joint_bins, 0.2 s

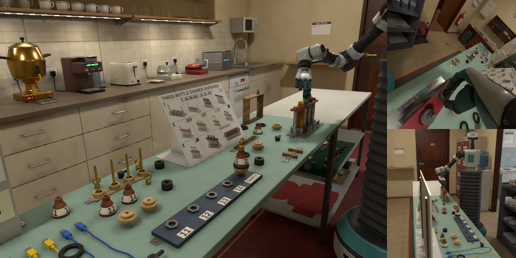R joints -1 42 115 66 -73 -33, 408 -296 181, 3 4 -100, 64 77 5, 29, tips 15 25 125, 24 69 125, 6 69 126, -10 40 64, -22 40 58. Torso joints 459. Base. Camera 1457 830 459, -34 -89 -29, -93 37 -3

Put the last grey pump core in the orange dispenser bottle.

130 146 134 139 134 143 77 128 128 128 128 128 128 128 128 128 128 128 129 128 128 128 128 128 128 128
